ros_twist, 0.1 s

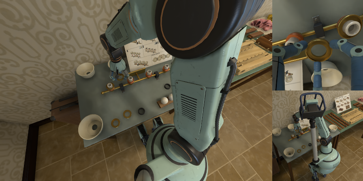R 423 145 129, 0 1 -100, 72 69 0, 52, tips 0 -32 146, 31 18 146, -30 17 146. Base. Head -22 62. Camera 37 186 625, 44 -18 -88, -38 -93 0

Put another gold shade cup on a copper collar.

twist: {linear: {x: -0.040, y: -0.183, z: -0.011}, angular: {x: 0.00, y: 0.00, z: 0.00}}
gripper: {position: 0.037}
thumb: {thumb_x: 0.000, thumb_y: 0.000, thumb_z: 0.000}
index: {index_x: 0.000, index_y: 0.000, index_z: 0.000}
middle: {middle_x: 0.000, middle_y: 0.000, middle_z: 0.000}
cmd_vel: {linear: {x: 0.000, y: 0.000}, angular: {z: 0.00}}
head: {pan: 0.00, tilt: 0.00}
